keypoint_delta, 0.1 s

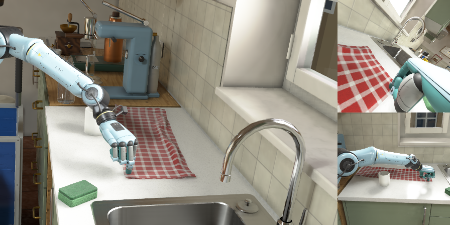R -54 695 1351, 17 97 -20, 64 -26 -73, 0, tips 25 53 96, 21 57 148, 7 52 88, -12 48 79, -26 46 71. Camera 711, 4 34 94, 99 -11 0

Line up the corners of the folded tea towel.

R502501490t500500500i499502501m500500500r500499501l500500500
